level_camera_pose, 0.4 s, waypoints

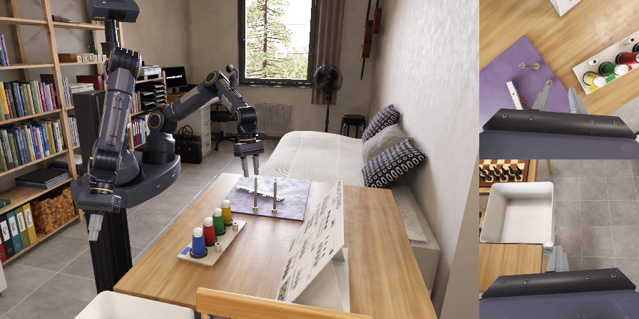R -420 511 855, -9 85 -52, -98 0 17, 0. L 46 461 1243, 11 98 -17, -84 -1 -55, 38. Base. Camera 1465, 0 31 95, 100 0 0
R395628464491585448402500517000 L511615561511598483416499445038 B500500500

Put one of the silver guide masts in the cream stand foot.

R395628464491585448401500517000 L516614568510598486417500444038 B500501500
